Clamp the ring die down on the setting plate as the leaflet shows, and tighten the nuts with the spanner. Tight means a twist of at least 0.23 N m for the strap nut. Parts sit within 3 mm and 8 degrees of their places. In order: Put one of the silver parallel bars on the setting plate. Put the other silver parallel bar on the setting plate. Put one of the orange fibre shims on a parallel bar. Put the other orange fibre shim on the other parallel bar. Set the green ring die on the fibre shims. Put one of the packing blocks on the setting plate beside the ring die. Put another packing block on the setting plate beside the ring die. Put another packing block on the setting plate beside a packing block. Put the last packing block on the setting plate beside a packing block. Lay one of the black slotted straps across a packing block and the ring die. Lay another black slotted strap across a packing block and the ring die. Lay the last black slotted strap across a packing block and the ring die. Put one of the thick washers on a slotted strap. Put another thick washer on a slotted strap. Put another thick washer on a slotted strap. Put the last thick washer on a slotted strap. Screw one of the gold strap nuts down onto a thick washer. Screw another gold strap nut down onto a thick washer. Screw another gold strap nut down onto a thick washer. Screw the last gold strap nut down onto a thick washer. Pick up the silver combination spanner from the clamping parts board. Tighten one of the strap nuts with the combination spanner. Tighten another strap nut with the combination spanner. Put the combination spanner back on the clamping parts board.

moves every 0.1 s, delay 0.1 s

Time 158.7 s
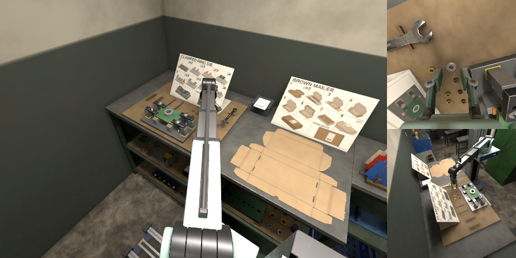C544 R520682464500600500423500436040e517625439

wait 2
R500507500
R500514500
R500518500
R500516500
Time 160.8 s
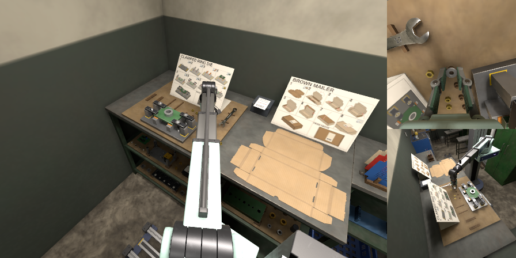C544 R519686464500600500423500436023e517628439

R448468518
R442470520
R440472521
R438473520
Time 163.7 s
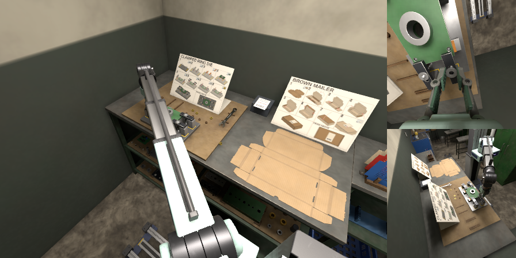C544 R437664470500600500423500436023e445609447

R500505500
R500505500
R500505500
R500506500
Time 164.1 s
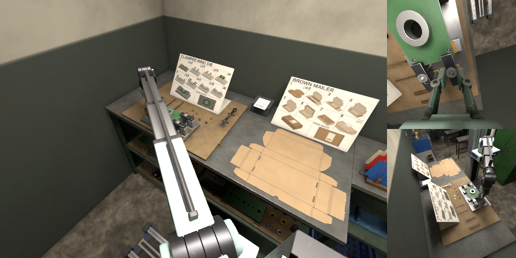C544 R437666470500600500423500436023e445611446

R500505500
hold
hold
hold
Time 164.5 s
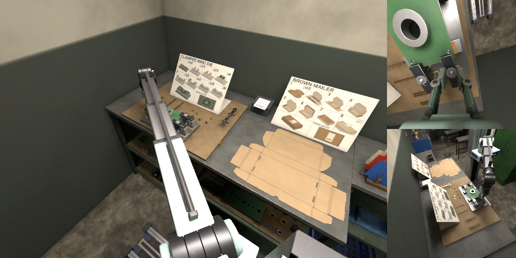C544 R437667470500600500423500436023e445612446

R500501500500500500513
hold
hold
hold
hold
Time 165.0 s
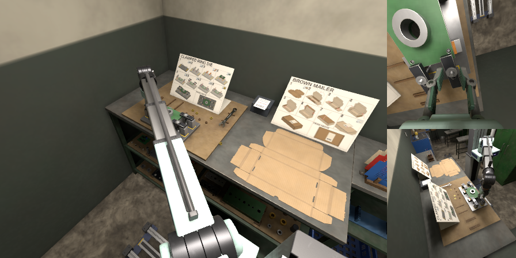C544 R437668470500600500423500436036e445612446

hold
R501492501500499500500
R504483504500496500500
R516477515500490500497
R529477526500484500500
R543487532500480500500
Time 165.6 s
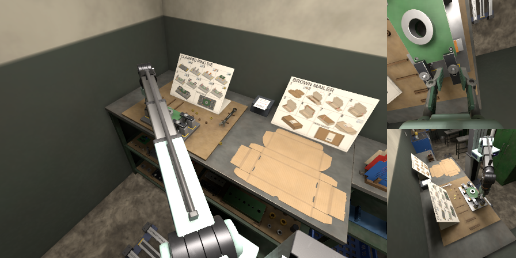C544 R438663471500600500426500433036e446609448

R552498531500479500500
R557509527500480500500
R559516523501482500500
R559521521501485500500
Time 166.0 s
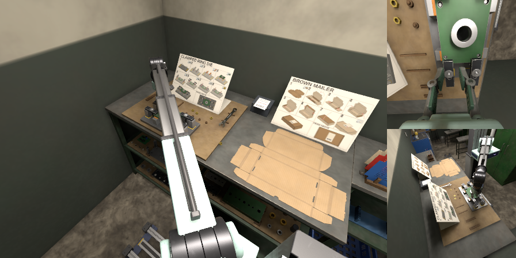C544 R454661481500600500443500418033e460607457

R559524519501486500500
R559525518500485500500
R559525518500484499500
R558525517500484499500
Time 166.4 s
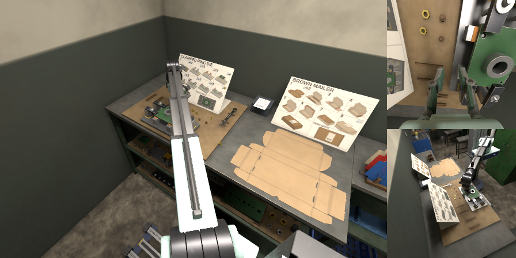C544 R474669488499600500459500409033e477613463

R556525516500486499500
R549524514500487500500
R539522511500487500500
R525518507500490500500
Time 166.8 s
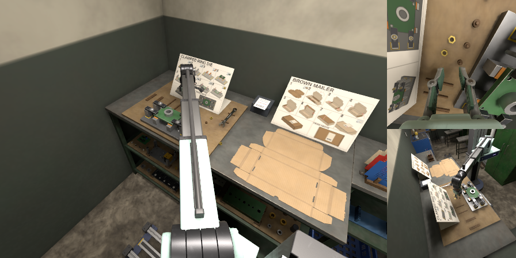C544 R492677493500600500475500403033e493620468

R513514504501493500500
hold
hold
hold
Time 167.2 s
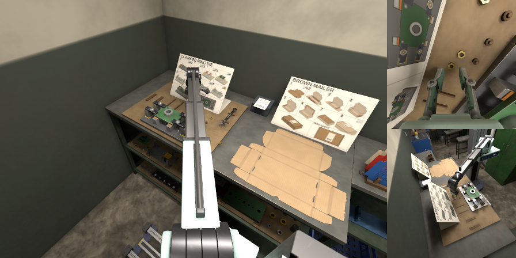C544 R499682495499600500484500401033e499625470

hold
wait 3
R499509500499501499500
R499516500499502499500
R499520500
